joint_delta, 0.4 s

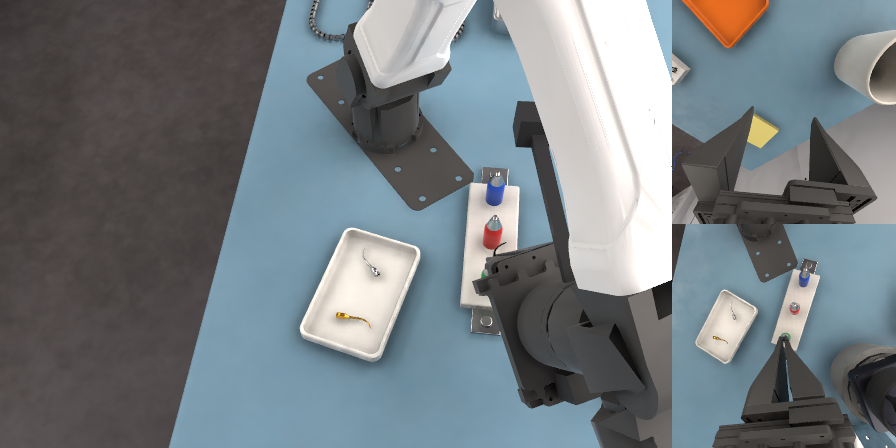R joints 80 26 100 85 89 2, 91 -94 909, -11 -50 -86, -98 22 0, 4. L joints 1 26 75 80 91 1, 397 296 959, -3 2 -100, 0 100 2, 75. Camera 334 140 1470, -24 -50 -83, -85 52 -7

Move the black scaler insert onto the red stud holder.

R397484540468417647524
